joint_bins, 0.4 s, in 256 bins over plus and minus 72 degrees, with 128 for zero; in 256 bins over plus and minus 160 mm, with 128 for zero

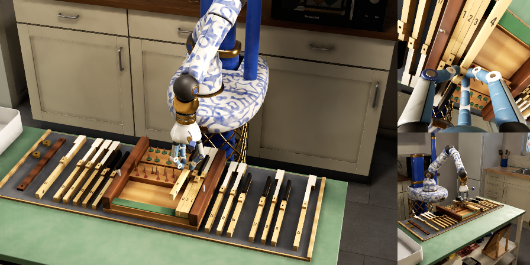R joints -46 36 -47 111 40 43 69, 512 76 115, 11 2 -99, -3 -100 -3, 6, tips 0 -15 145, 6 7 142, -5 7 142. Torso joints 520. Base. Camera 1909 507 1197, -80 -23 -55, -27 96 1

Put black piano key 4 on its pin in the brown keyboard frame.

128 129 129 128 129 127 128 20 128 128 128 128 128 128 128 128 128 128 128 128 128
